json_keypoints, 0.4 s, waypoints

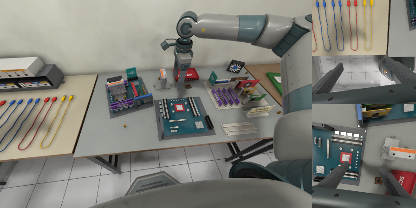R 585 -225 146, -1 0 -100, 99 -10 -1, 94. L 426 492 306, 0 0 -100, 3 -100 0, 128. Base. Head -12 52. Camera 128 -14 564, 60 -12 -79, -20 -98 0
{"right": {"points": [585.7, -225.1, 266.2, 527.7, -219.2, 146.8, 641.4, -231.0, 145.7]}, "left": {"points": [426.5, 491.5, 426.3, 428.3, 417.9, 306.1, 424.4, 565.9, 306.5]}, "base": [0.0, 0.0, 0.000], "head": [-0.201, 0.902]}

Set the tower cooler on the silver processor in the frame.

{"right": {"points": [701.2, -180.3, 254.0, 640.3, -174.3, 133.9, 762.4, -186.9, 134.1]}, "left": {"points": [426.4, 492.2, 426.0, 428.2, 418.4, 305.9, 424.3, 566.3, 306.1]}}
